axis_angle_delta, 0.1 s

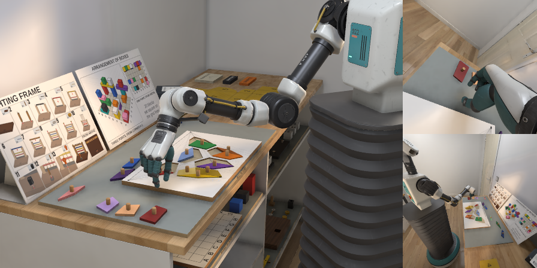R 599 -123 937, 0 0 -100, 76 65 0, 17, tips 15 25 124, 15 70 126, 6 43 74, -10 40 66, -22 38 59. Base. Camera 1001 1165 1567, -35 -87 -34, -93 37 0

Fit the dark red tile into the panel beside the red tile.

position: 0.0 0.0 0.0; rotation: 0.26 -0.96 0.02 0.1; gripper: 1.7; thumb: 0.0 -0.1 0.0; index: 0.0 0.0 0.0; middle: 0.0 0.0 0.0; ring: 0.0 0.0 0.0; little: 0.0 0.0 0.0
base: 3.3 2.7 1.4
